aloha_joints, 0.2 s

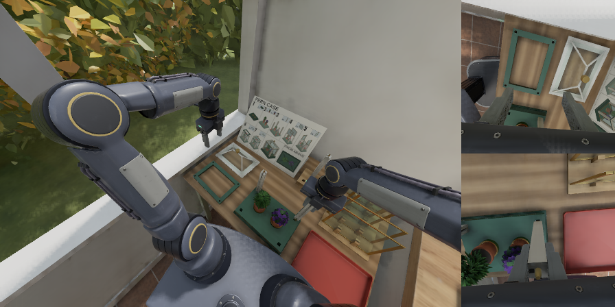R joints -25 17 -1 118 -22 55 53, 355 -113 199, 0 0 -100, -25 -97 0, 19. L joints 10 7 6 98 -21 74 -96, 402 318 285, 0 0 -100, 99 -12 0, 68. Torso joints 531. Base. Camera 39 37 740, 56 30 -77, 48 -88 0
[0.181, 0.120, 0.098, 1.719, -0.374, 1.287, -1.672, 0.62, -0.443, 0.301, -0.024, 2.057, -0.386, 0.965, 0.920, 0.18, 0.531, 0.000, 0.000, 0.000]

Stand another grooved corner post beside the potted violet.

[0.181, 0.120, 0.098, 1.719, -0.374, 1.287, -1.672, 0.62, -0.443, 0.313, -0.026, 2.066, -0.392, 0.944, 0.928, 0.00, 0.531, 0.000, 0.000, 0.001]
